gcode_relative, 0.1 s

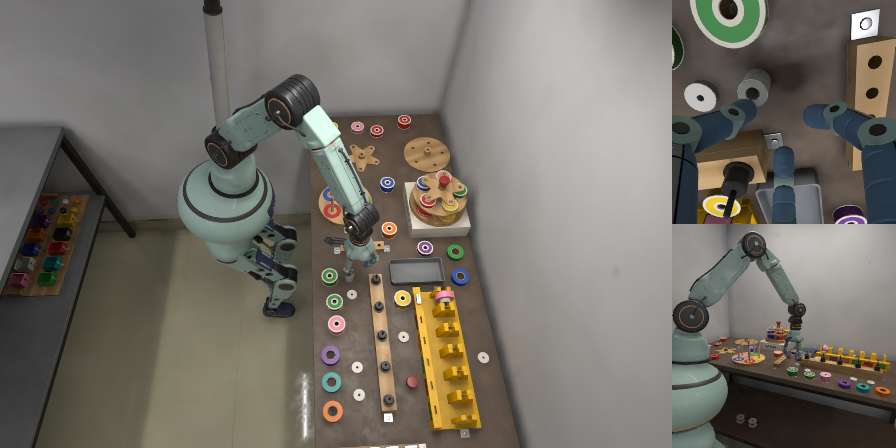R 345 -305 64, 0 0 -100, 65 76 0, 40, tips 0 -33 149, 22 13 146, -22 13 146. Base. Camera 242 -947 1290, 3 54 -84, 100 -5 0

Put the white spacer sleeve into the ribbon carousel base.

G91 G1 X-7.0 Y-6.3 Z8.7 A-0.4 B0.2 C1.7 S36.4
